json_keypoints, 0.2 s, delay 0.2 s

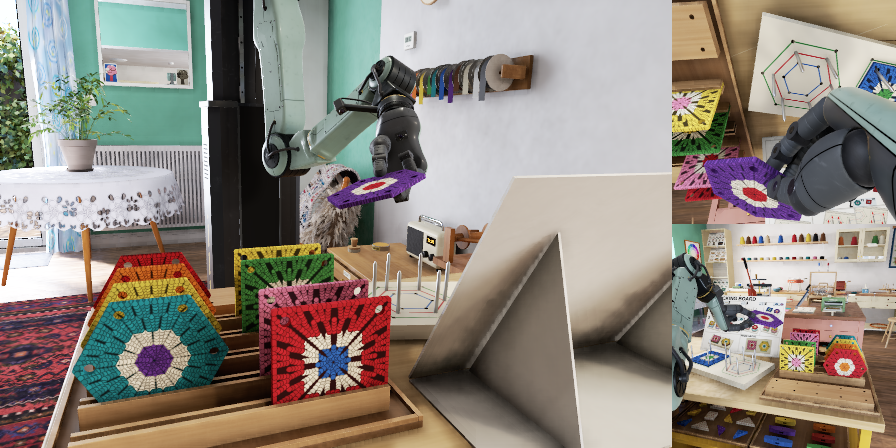R 561 -33 227, 71 -68 -17, 10 34 -93, 1, tips 19 46 149, 31 65 150, 8 67 150, -13 52 67. Camera 1164 -453 304, -85 48 -20, 49 87 2
{"arm": {"points": [475.4, 48.1, 246.6, 560.0, -37.0, 236.4, 562.2, -29.8, 216.7], "thumb": [19.3, 45.8, 148.8], "index": [31.1, 65.5, 150.4], "middle": [7.7, 66.5, 149.9], "ring": [-13.4, 51.8, 67.0]}}

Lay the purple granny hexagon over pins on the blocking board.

{"arm": {"points": [418.3, 89.7, 150.4, 525.9, 36.2, 159.1, 525.9, 36.8, 139.1], "thumb": [21.4, 58.8, 144.5], "index": [29.4, 58.0, 147.7], "middle": [7.3, 60.8, 147.3], "ring": [-13.4, 51.9, 67.0]}}
